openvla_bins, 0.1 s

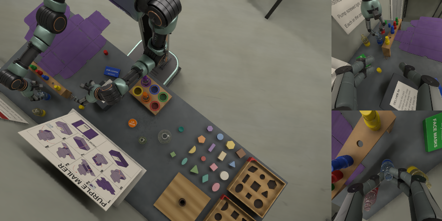R -669 -92 1236, 0 17 99, 11 98 -17, 8, tips 0 -12 145, 12 14 146, -12 13 146. L -408 -87 1140, -75 -8 65, 35 -89 29, 54, tips 0 36 146, 12 -35 147, -12 -35 147. Base. Camera 1303, 0 -17 -99

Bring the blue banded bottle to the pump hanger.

128 127 124 128 128 128 0 128 128 128 128 128 128 128 128 128 127 128 128 126 128 128 109 128 128 128 128 128 128 128 128 128 128 128 128
